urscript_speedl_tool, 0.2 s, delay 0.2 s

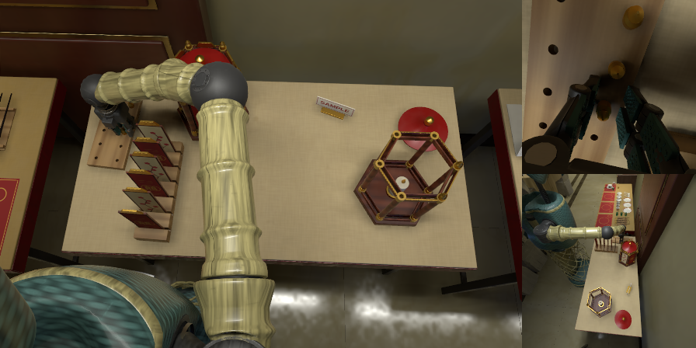R -462 1214 606, 0 100 1, 99 0 -14, 32. Base. Camera 1252, -1 94 34, 100 1 0

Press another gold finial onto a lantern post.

speedl(in_tool([0.002, 0.000, -0.100, 0.00, 0.00, 0.00]), a=5)
rq_move(182)
set_base([0.000, 0.000, 0.00])
